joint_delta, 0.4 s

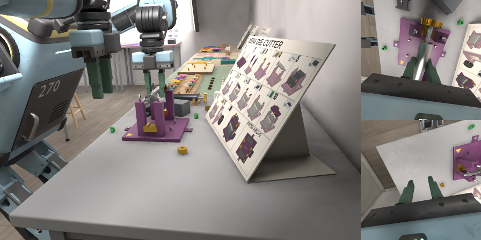R joints 147 58 -92 131 113 -96 75, 369 -233 187, 0 0 -100, 1 100 0, 37. L joints 146 17 -105 112 109 -74 -1, 411 20 118, 1 -2 -100, 100 -1 1, 28. Torso joints 335. Base. Camera 631 -763 311, -18 93 -33, 98 17 -4

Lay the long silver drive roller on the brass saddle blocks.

R500500500501500500500500 L462512461524444564512488 B500500500
